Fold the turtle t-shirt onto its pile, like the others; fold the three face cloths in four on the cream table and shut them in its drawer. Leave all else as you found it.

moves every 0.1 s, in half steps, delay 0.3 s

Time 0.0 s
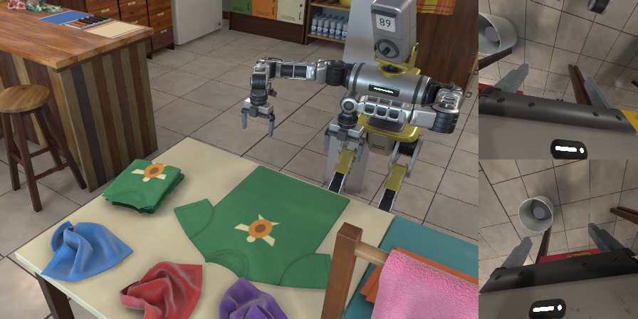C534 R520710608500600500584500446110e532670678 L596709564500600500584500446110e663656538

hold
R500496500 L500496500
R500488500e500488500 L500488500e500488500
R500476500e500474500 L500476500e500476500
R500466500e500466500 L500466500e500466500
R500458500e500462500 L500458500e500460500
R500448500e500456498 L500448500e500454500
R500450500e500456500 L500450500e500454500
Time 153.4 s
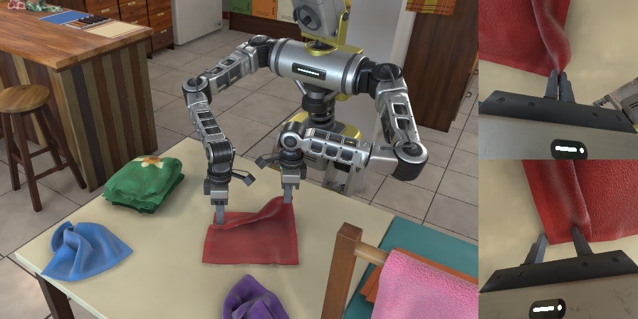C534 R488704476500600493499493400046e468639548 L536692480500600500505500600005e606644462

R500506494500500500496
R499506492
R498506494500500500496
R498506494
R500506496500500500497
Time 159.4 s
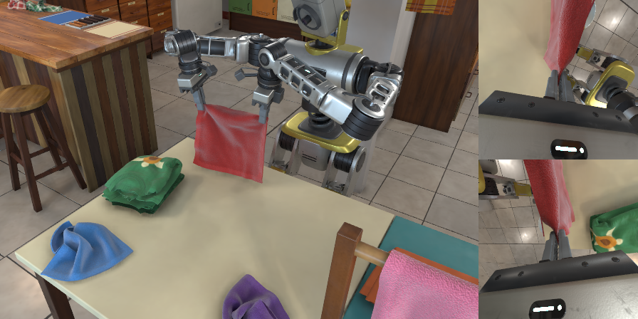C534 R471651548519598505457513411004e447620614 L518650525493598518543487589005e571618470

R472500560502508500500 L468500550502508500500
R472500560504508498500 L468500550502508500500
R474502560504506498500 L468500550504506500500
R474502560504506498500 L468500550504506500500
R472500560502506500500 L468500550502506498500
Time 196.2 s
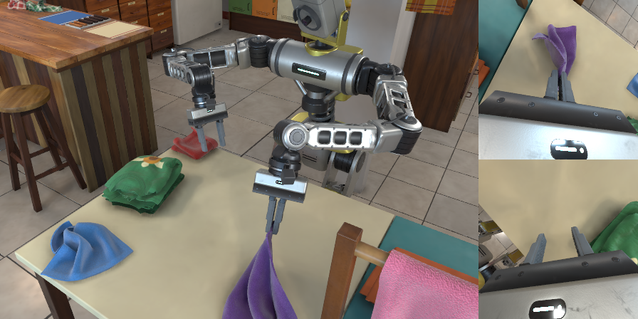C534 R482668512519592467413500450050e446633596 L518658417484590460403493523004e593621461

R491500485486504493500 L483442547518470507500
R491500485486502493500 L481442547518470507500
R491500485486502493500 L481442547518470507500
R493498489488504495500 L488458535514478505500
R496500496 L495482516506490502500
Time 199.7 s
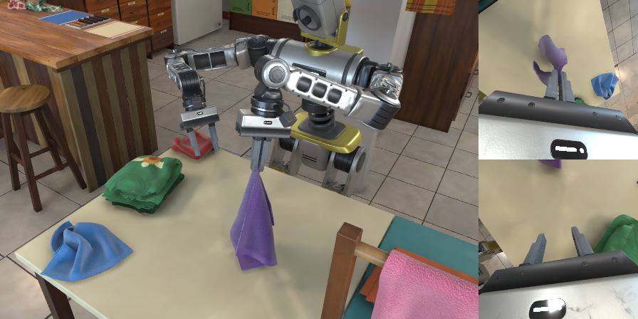C534 R478668506526582449411500455050e447636602 L511634437488597477404483479004e581610466

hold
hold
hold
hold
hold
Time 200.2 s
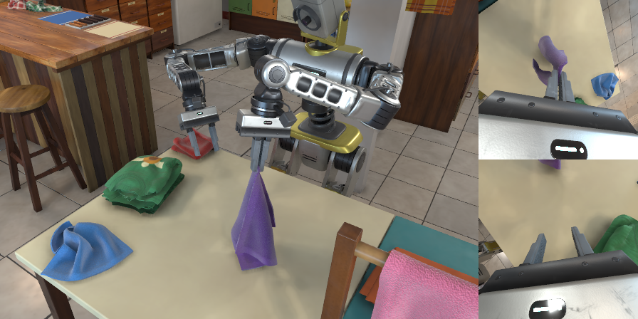C534 R478668506526582449411500455050e447636602 L511634437488597477404483479004e581610466

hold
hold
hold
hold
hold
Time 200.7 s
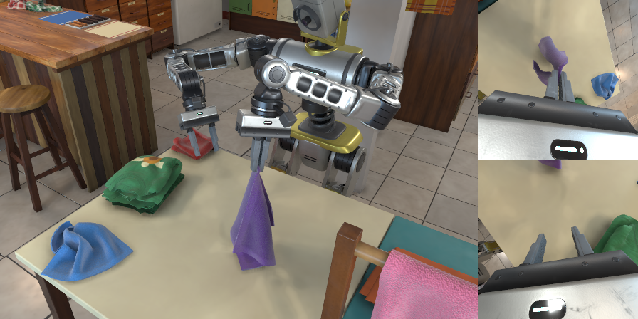C534 R478668506526582449411500455050e447636602 L511634437488597477404483479004e581610466

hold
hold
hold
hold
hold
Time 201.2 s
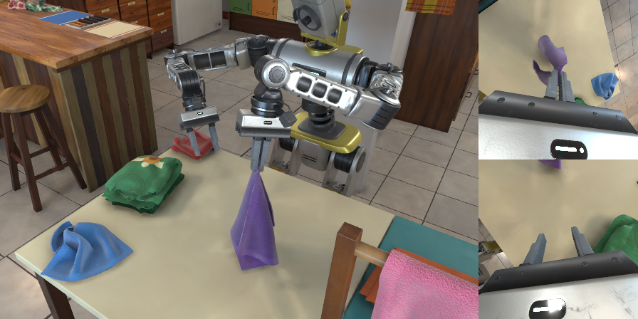C534 R478668506526582449411500455050e447636602 L511634437488597477404483479004e581610466

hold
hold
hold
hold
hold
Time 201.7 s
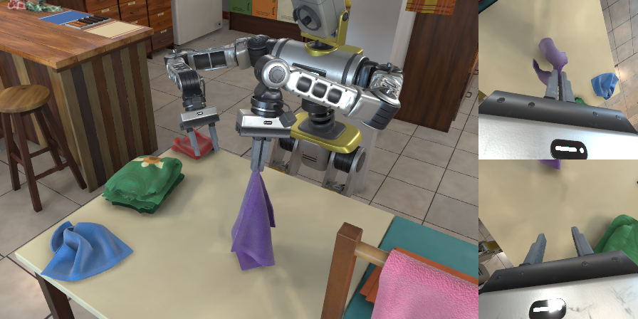C534 R478668506526582449411500455050e447636602 L511634437488597477404483479004e581610466

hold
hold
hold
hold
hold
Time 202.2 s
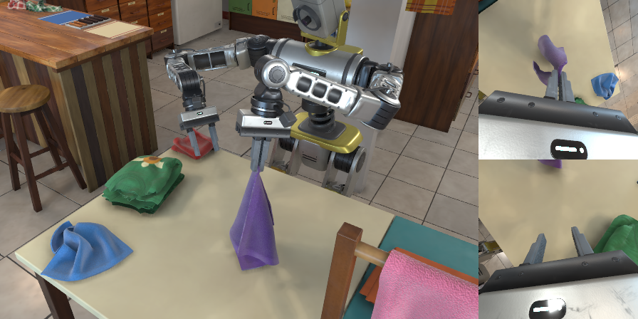C534 R478668506526582449411500455050e447636602 L511634437488597477404483479004e581610466

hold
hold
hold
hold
R504500496498498498500 L506492504500514496500
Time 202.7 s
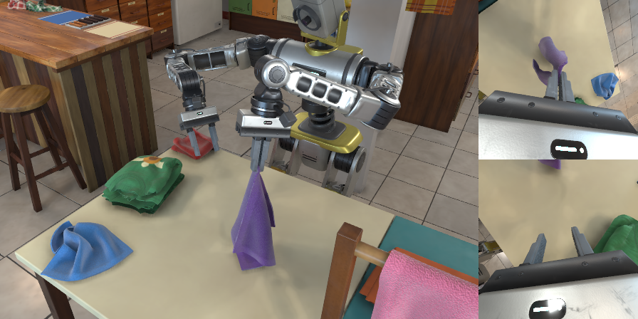C534 R478668506526582449411500455050e447636602 L511634437488597477404483479004e581610466

R509500491494496496500 L511486509498528494500
R511500489492496495500 L513482511498532494500e514484497
R513500489494496496500 L513482511501534492500e514476501
R513500489494496496500 L513482511501534492500e512478501
R511498489492496495500 L513484509501534492500e512480501
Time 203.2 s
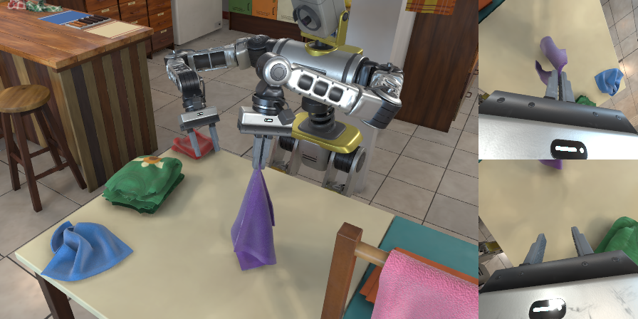C534 R479668504528580447412500453050e447637602 L512632438488597478401486492004e583608465

R511498489492496495500 L513484509501536492500e512480501
R511500491494496496500 L511484511501536492500e510480503
R511500491494496498500 L513484511499534492500e510480503
R511500489492496497500 L513482509499534492500e512478505
R511498489492496495500 L513484509501534492500e512472507
